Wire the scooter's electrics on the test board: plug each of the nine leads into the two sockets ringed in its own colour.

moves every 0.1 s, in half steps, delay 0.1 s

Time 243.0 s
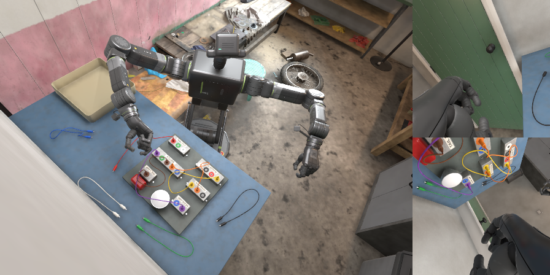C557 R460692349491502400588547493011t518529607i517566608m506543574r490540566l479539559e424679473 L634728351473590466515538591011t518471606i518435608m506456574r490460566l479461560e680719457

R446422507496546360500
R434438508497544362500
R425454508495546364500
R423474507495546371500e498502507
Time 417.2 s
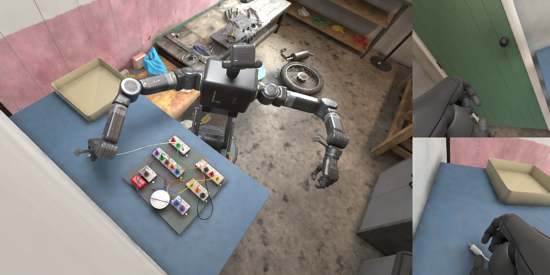C557 R394763380464592484460500592011t518529606i517565608m506543574r490540566l479539560e438708439 L653728339474591467513538592011t517471606i517435608m506456574r490460566l479461559e697721445

R501498502
hold
R499500504
R494508510
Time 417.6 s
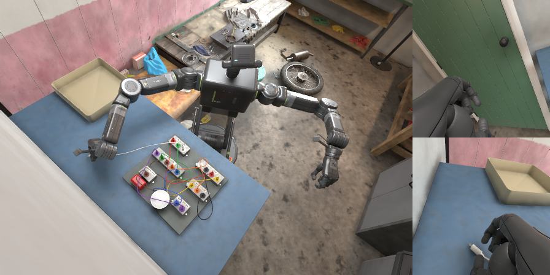C557 R394764380464592485461500592011t518529606i517565608m506543574r490540566l479539560e439708438 L653728339474591467513538592011t517471606i517435608m506456574r490460566l479461559e697721445

R488516516500502500500
R486520516
R487522514500502500500
R494528510e499506498
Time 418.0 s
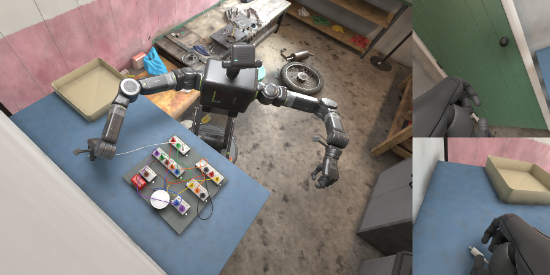C557 R392767382464592485462500592011t518529606i517565608m506543574r490540566l479539560e437710440 L653728339474591467513538592011t517471606i517435608m506456574r490460566l479461559e697721445

R497534505
R501532502
R501526502
R501518502
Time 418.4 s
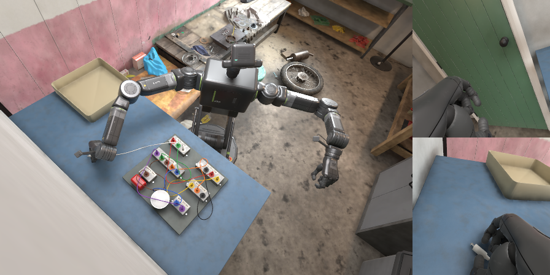C557 R391774383464592485462500593011t518529606i517565608m506543574r490540566l479539560e437712439 L653728339474591467513538592011t517471606i517435608m506456574r490460566l479461559e697721445

R501510502
hold
R501500502
hold
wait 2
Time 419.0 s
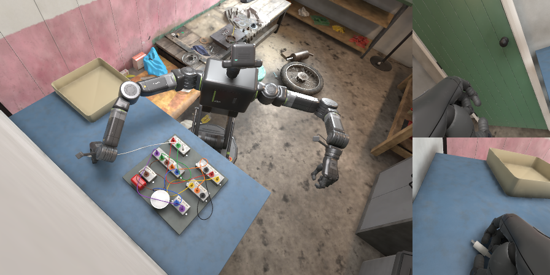C557 R391777383464592485462500593011t518529606i518565607m506543574r490540566l479539560e437713439 L653728339474591467513538592011t517471606i517435608m506456574r490460566l479461559e697721445

hold
hold
R501500502
Rt499500501
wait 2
R501496502t499503500i500497500
R501494502t499505500i500495500
hold
Ri501495500
Ri501495500
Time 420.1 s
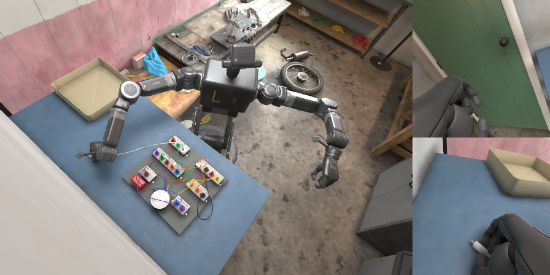C557 R391776383464592485462500593005t517533607i518562608m506543574r490540566l479539560e437713439 L653728339474591467513538592011t517471606i517435608m506456574r490460566l479461559e697721445

hold
Rt501499499i500499499
Rt501503497i500497497m500500498r500501498l500501498
R499492502t502507496i501494496m500500497r500500497l501500497
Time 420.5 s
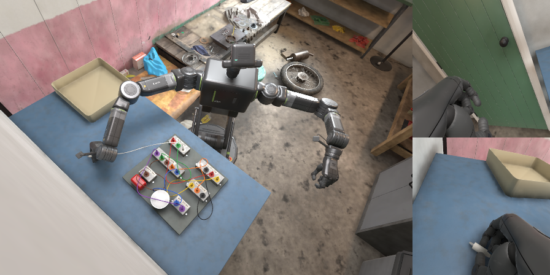C557 R391776383464592485462500593003t517533607i519558608m506543574r490540566l479539560e437713439 L653728339474591467513538592011t517471606i517435608m506456574r490460566l479461559e697721445

R501486502m500500497
R502476501499496498500t501508497i501492497m500500497r500500497l501500497
R506470500501488498500t500507498i501493498m500500497r500500497
R509466502503480495500t500504499i501496499m500500497l500500498
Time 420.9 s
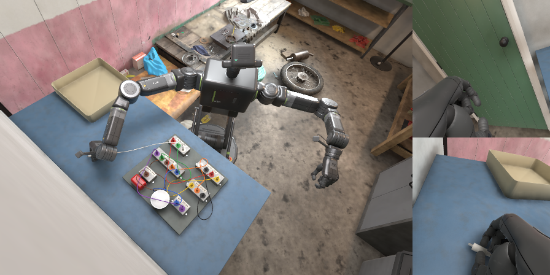C557 R391774383464592485461500592001t518534605i519557607m506544571r490540563l479539557e437712440 L653728339474591467513538592011t517471606i517435608m506456574r490460566l479461559e697721445

R513466501505472495500t500503499i500497499m500500497r500500497l500500498
R515466502504466493500t500503498m500500497l500500498
R519470501504464493500m500500497r500500497l500501498
R523470500506464492500m500500497r499501498e488482532
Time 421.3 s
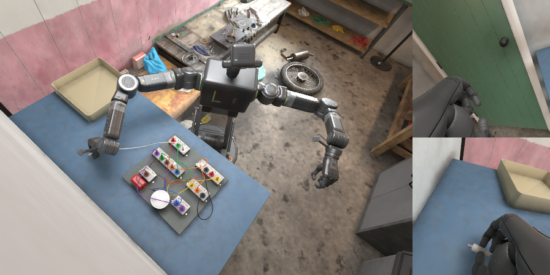C557 R394767383471594481444500583001t518534606i518557608m507544567r491540560l479539554e434709446 L653728339474591467513538592011t517471606i517435608m506456574r490460566l479461559e697721445

R527472499507462494500e492482531
R529472498507462494500i501497498m500501498l500501499
R529474500507462494500
R532470497507462494500r500501499l500501499
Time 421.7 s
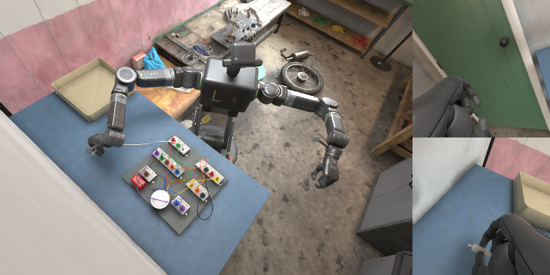C557 R400762382481596479424499565001t517534606i518557608m507544564r490541558l479540553e432705453 L653728339474590467513538592011t517471606i517435608m506456574r490460566l479461559e697720446

R532472497509464495500
R531472498509464495500
R532472497509462495500
R534470497510462497500
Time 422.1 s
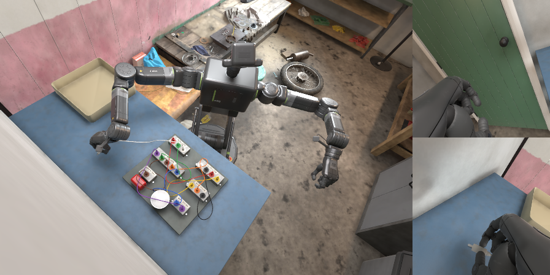C557 R407756381490598482409499542001t517534606i519557608m507545563r490541557l478541552e430704459 L653728339474591467513538592011t517471606i517435608m506456574r490460566l479461559e697721446

R534470497510462497500e499490513
R532472497510464497500e500488515
R534472497510464499500e499492513
R536472496510462499500e500492508
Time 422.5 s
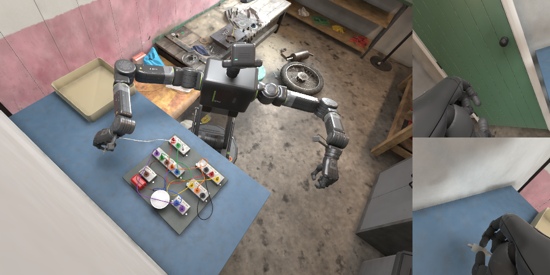C557 R414750381497599487401499515001t517534606i519557608m507545563r490541557l478541552e430703462 L653728339474591467513538592011t517471606i517435608m506456574r490460566l479461559e697721445

R536472496510462499500e500492508
R536472496509464502500e500492508
R538474496509464502500e502490506
R540474495511462503500
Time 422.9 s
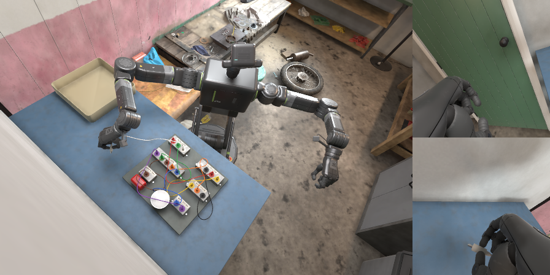C557 R422745380499600494401498487001t517534606i519557608m507545563r490541557l478541552e430701464 L653728339474591467513538592011t517471606i517435608m506456574r490460566l479461559e697721445

R541474497511462503500
R543474496509464504500
R543474496510464506500
R545476496510464506500
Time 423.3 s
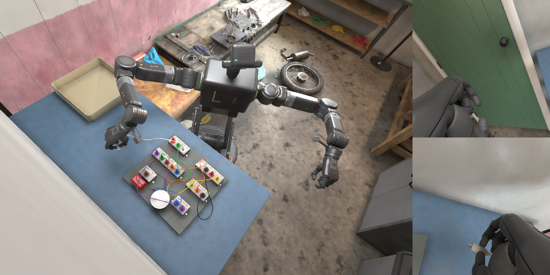C557 R431740379497600501408497461001t517534606i519557608m507545563r490541557l478541552e430699464 L653728339474591467513538592011t517471606i517435608m506456574r490460566l479461559e697721445

R546476495510464506500
R546480495510464507500
R550482494509464510500e508482492
R555486495509464510500e510478491
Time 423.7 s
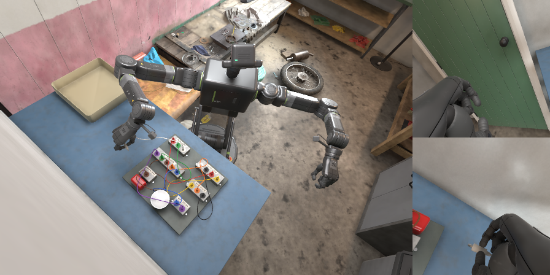C557 R439735378491599506420497440001t517534606i519557608m507545563r490541557l478541552e431697462 L653728339474591467513538592011t517471606i517435608m506456574r490460566l479461559e697721445

R557490497509464510500e511478489
R563496495510464512500
R567500496510464514500
R571504495508466514500
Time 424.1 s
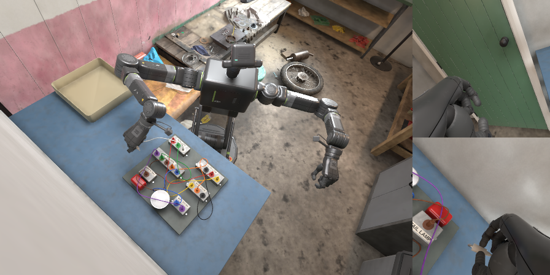C557 R453733377479597510442496419001t517534606i519557608m507545563r490541557l478541552e434692459 L653728339474591467513538592011t517471606i517435608m506456574r490460566l479461559e697721445

R577502493506466515500
R581504494507468517500e530468460
R588504494505468519500e541462453
R596504494506470521500
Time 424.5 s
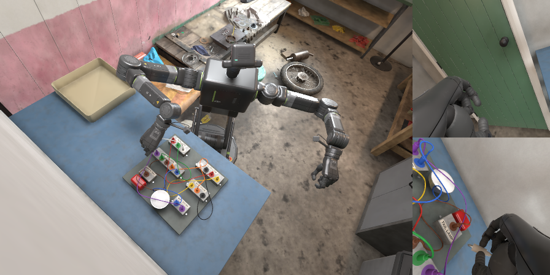C557 R466734376467594509462495408001t517534606i519557608m507545563r490541557l478541552e439687452 L653728339474591467513538592011t517471606i517435608m506456574r490460566l479461559e697721445

R604506494505472524500
R610504492503476526500e581456426
R612504492503480526500e599456423
R614504491503486526500e613464421
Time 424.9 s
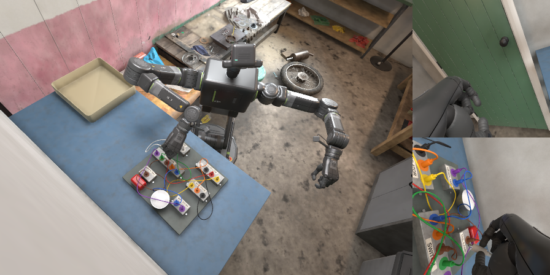C557 R490735374448585502485494401001t517534606i519557608m507545563r490541557l478541552e453678439 L654728339474591467513538592011t517471606i517435608m506456574r490460566l479461559e697721445

R612504492501490527500e623472426
R610510492502492529500e636486429
R604522494502496531500t501502499r500501500e641500434
R571544495501498527500e617520444
